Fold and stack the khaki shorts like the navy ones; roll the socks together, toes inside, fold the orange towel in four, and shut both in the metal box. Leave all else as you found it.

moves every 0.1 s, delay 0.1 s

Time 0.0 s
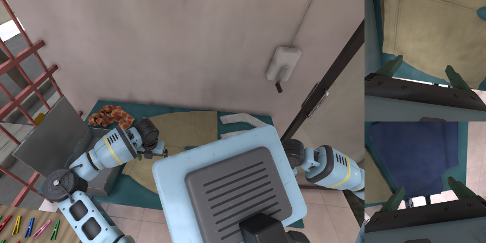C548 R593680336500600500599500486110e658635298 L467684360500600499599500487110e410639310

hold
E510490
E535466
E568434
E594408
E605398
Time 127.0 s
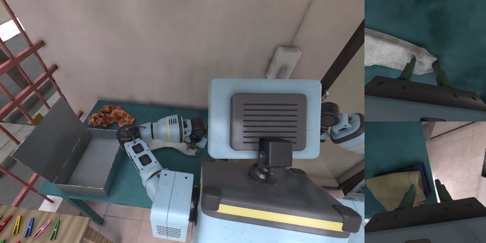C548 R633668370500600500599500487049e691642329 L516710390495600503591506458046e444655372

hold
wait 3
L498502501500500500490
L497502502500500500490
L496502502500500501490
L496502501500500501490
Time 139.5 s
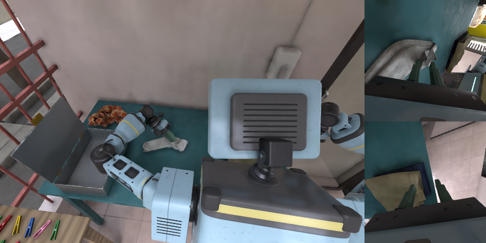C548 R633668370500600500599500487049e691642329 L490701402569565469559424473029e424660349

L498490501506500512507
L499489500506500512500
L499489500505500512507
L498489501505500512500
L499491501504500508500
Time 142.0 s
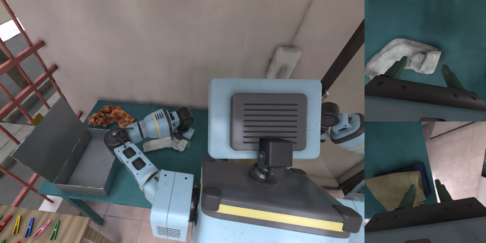C548 R633668370500600500599500487049e691642329 L499704400491600504591509459088e435653364

L500513499501500502500
L500507500
hold
L500500500
hold
L500500500500500500493
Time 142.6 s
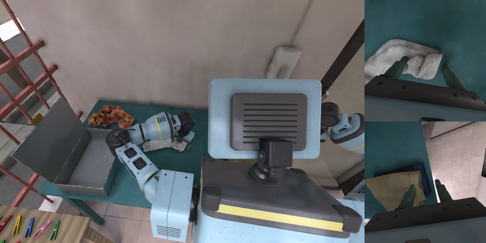C548 R633668370500600500599500487049e691642329 L498709400489599505590512459088e435655364

L501500499
L503500499501500501492
L504500498
L503500498501500502493
L503500498
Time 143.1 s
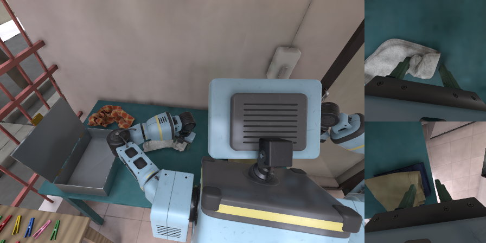C548 R633668370500600500599500487049e691642329 L500709400488599506590513459068e436655365

L503500499501500502492
L503500499501500502500
L504500498501500502493
L503499498501500503500
L503499499501500503493
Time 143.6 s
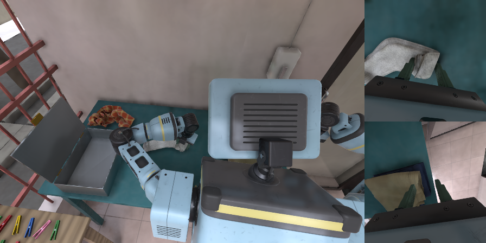C548 R633668370500600500599500487049e691642329 L501709399484598508589518459052e438655367

L504500499502500503500
L503500498502500504493
L503499498502500505500
L504499499503500505490
L503499499503500506490e510494508
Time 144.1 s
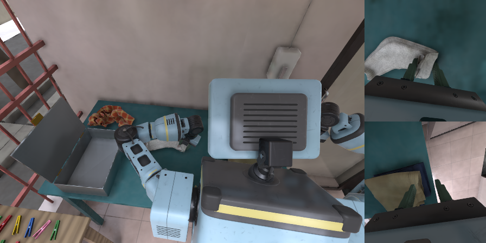C548 R633668370500600500599500487049e691642329 L503709398476596511588526460031e442655370

L503499499503500506500
L502500499502500504500
hold
hold
L499500500500500500503
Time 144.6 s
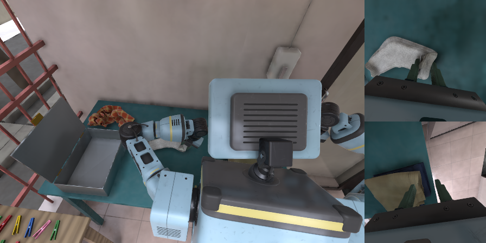C548 R633668370500600500599500487049e691642329 L504708398470594515586534461028e446654373

L500500500500500500495
L500500500499500500494
L500501500499500499490
L500501500499500498490
L500501499499500497490
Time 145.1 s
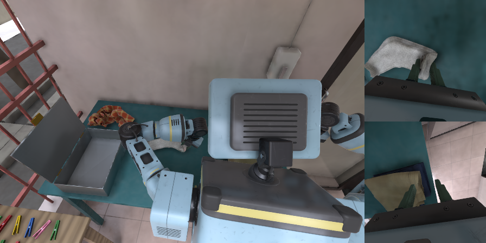C548 R633668370500600500599500487049e691642329 L504709398470595514586533460018e446654373

L501500499497500494500
L501500500495500491500
L501500500494500488500e486498489
L500500500494500486500
L499500501494500486503
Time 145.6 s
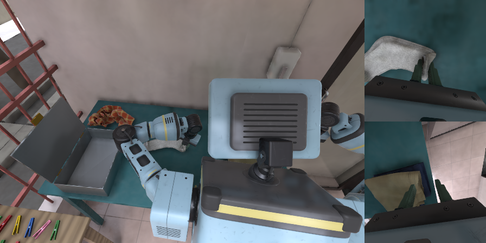C548 R633668370500600500599500487049e691642329 L505709397486599506590515459015e441654369

L499500501493500486500
L499499501493500485500
L498499500493500485497
L498499500493500486500
L499499501493500486500
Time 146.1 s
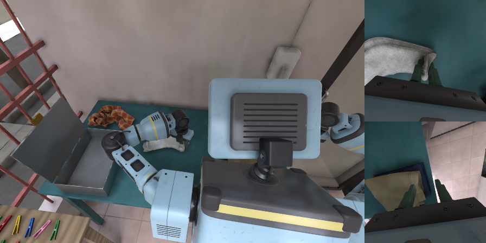C548 R633668370500600500599500487049e691642329 L504708398514599494590485459015e432655361

L499499501493500485500
L499499500493500485500
L499499500493500486500
L499498501493500486503
L499498501493500486500
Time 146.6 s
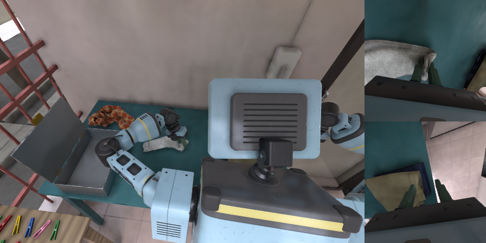C548 R633668370500600500599500487049e691642329 L503708398540590482582456463015e427658354

L498498501494500487500
L498499500494500487497e496502494
L499499500494500487500
L499498501494500487500
L499497501494500487500
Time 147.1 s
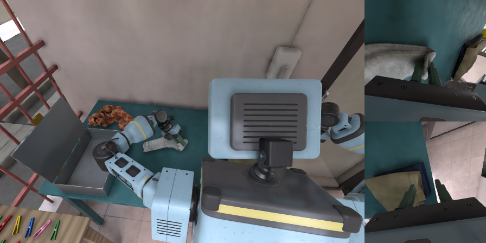C548 R633668370500600500599500487049e691642329 L503706398562574472567433469015e425660351

L498498500494500488500
L498498500494501489500
L499498501496500493500
L500500501499500498503
L500500500
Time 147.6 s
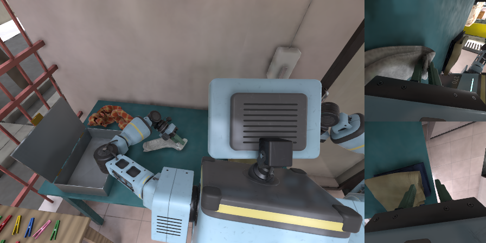C548 R633668370500600500599500487049e691642329 L502705399574559467553419476015e425663350

hold
L500500500500500500497
hold
hold
L499501500503500507505
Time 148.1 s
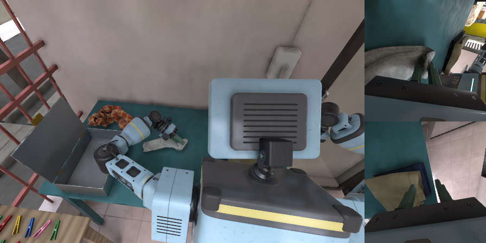C548 R633668370500600500599500487049e691642329 L502705399574559466553419475015e425663350

L498501501506500513508
L497500501507500514500
L496501502507500514503
L496501502506500513500
L496501502506500512504
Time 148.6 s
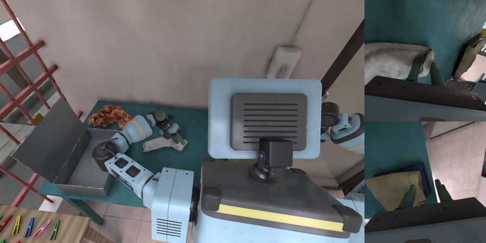C548 R633668370500600500599500487049e691642329 L500706400558577474570436467026e425660351

L495501502505500510500e500492502
L494500503504500509504
L494500504504500508500
L494500503503500507506
L493500503503500506500
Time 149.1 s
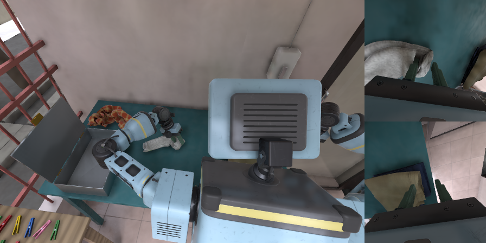C548 R633668370500600500599500487049e691642329 L498706401543588480580452463039e425657352

L492500504502500505505
L491500504502500504500
L491500504502500503504
L490499504501500503500
L490499505501500503500
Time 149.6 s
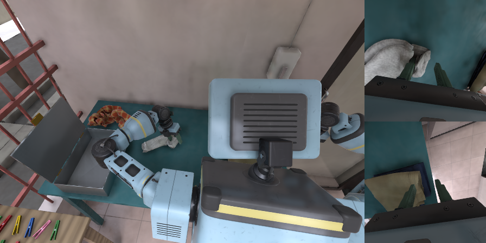C548 R633668370500600500599500487049e691642329 L493706403536592484583461461048e425656352

L491499505501500503500
L492500504502500503500
L492501504502500503500
L492501504501500503500
L492501504501500502500
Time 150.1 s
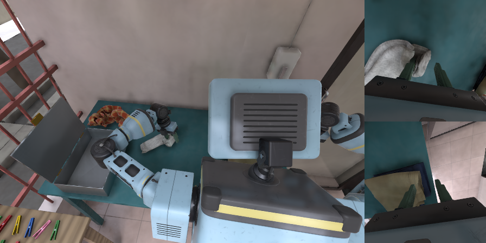C548 R633668370500600500599500487049e691642329 L488706405531594486585466460048e425655352

L492501504501500502500
hold
L499500501
hold
L500500500
hold
L500501500502500503500
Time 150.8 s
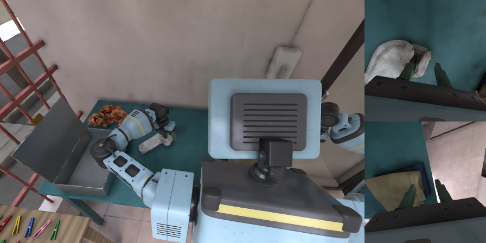C548 R633668370500600500599500487049e691642329 L485706406528595487586469460048e425655351

L500502500504500508500
L501502500505500511500
L501503500506500512500
L500503500506500512500
L500503500506499512500
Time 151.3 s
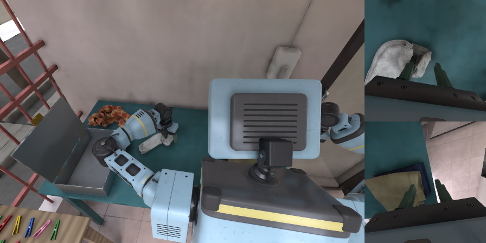C548 R633668370500600500599500487049e691642329 L485707406514599494590485458048e426655353

L500503500505499511500
L500503500505500510500e505496507
L500503500504501509500
L500502500504500509500
L499502500504500508500
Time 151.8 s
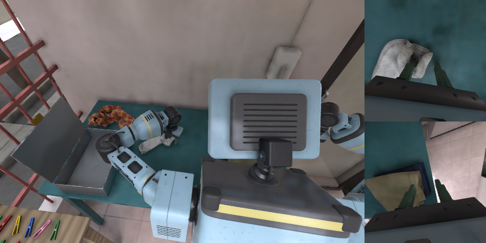C548 R633668370500600500599500487049e691642329 L485709406494600503591507458048e429654357

L499502500504500508500
L498502501504500508490
L497501501504500508500
L495501502503500508488
L494502503503500507500
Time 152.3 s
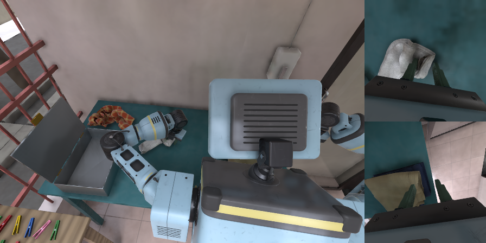C548 R633668370500600500599500487049e691642329 L485709407479597510588524459039e432654360

L495500503503500506491
L494501503503499506500
L496499502503500505494
L497499502502500503500
L498500501501500502500
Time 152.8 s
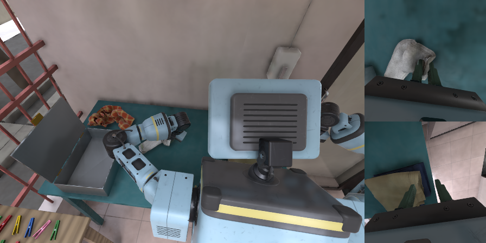C548 R633668370500600500599500487049e691642329 L482709408468593515585536461013e433654362

hold
L500500500
hold
L499499500500500500503
hold
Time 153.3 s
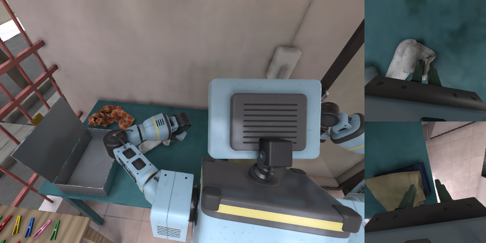C548 R633668370500600500599500487049e691642329 L482709408466593516584538461013e433654362

L501500500500500500493
L503500499
L505500497
L508499496
L512499495
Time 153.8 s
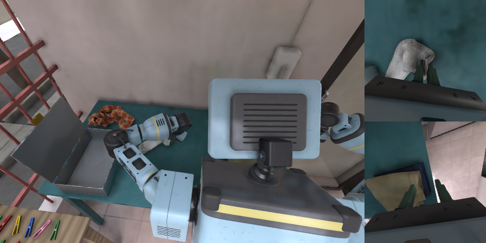C548 R633668370500600500599500487049e691642329 L483709407466593516584538462009e434654363

L515499493
L517499491
L519498490500500500505
L523498489e513495512
L525498488e516489514
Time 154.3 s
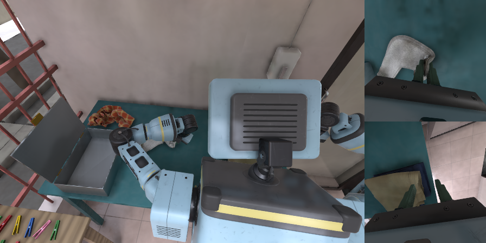C548 R633668370500600500599500487049e691642329 L491708404466593516584538461010e438655367

L527497487499500500497e520483516
L528497487e521481516
L518498491e514487510
L506500497500500500497e504495503
hold
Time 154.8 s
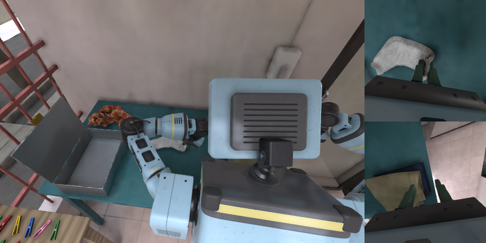C548 R633668370500600500599500487049e691642329 L505707398466593516584538461012e448648375

hold
L500500500
hold
hold
L500499500498500494497
L500497500495500489500
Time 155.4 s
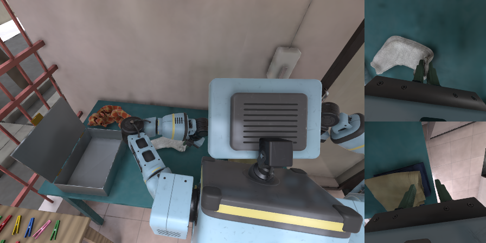C548 R633668370500600500599500487049e691642329 L505707397466593516584538461009e448647375

L499497500494500487500
L500498500494500487500
L500498500494500487500
L499497501493500487500
L499498501493500486500
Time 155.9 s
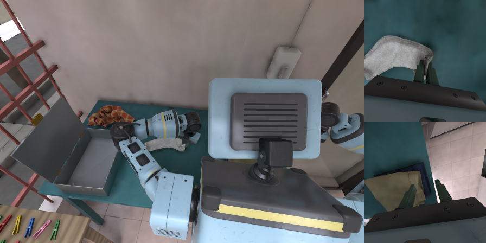C548 R633668370500600500599500487049e691642329 L505705397488599506590513459007e439649368

L499498500494500486500
L499498500494500487500
L499498501493500487500
L499499501493500486500
L498499501493500485500
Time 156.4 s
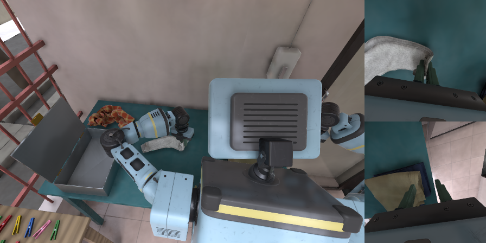C548 R633668370500600500599500487049e691642329 L504704398514599494590485459007e431651360

L497498501493500485500
L496498501492500485500
L496498502492500485500e492502490
L496499502493500485500
L496499502494500486500
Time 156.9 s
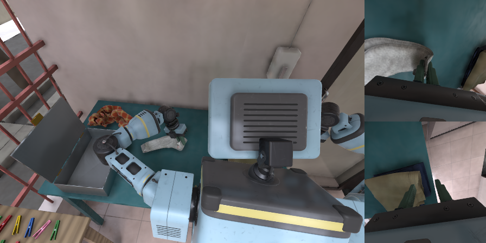C548 R633668370500600500599500487049e691642329 L502703398541589481581455463007e426653354

L496499502494500487500
L496500502494500488500
L497501502495500489500
L497501502495500489500
L497502501495500490500
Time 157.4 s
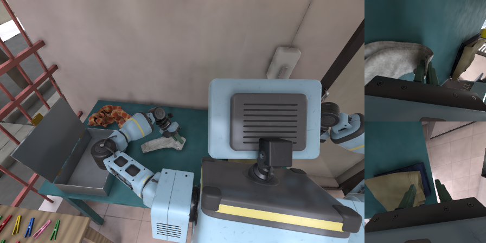C548 R633668370500600500599500487049e691642329 L500703400561574472567433469007e424656351

L497502501495500491500
L497503501496501491500
L497503501496501492500
L497503502496500493500
hold
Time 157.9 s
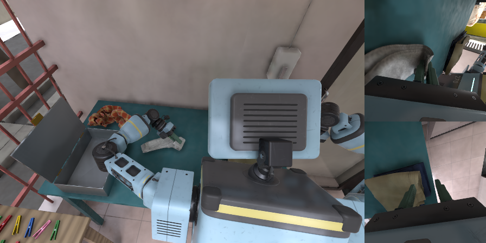C548 R633668370500600500599500487049e691642329 L498704400573559466554420475007e425660351

L499501500500500498500
hold
L500500500
hold
L500500500500500500509
L500499499
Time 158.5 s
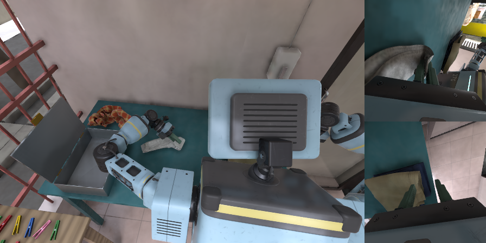C548 R633668370500600500599500487049e691642329 L498705401576556466550417476007e425661351

L501498499499500501510
L502497499
L501497500500500500500
L497496501
L494495503
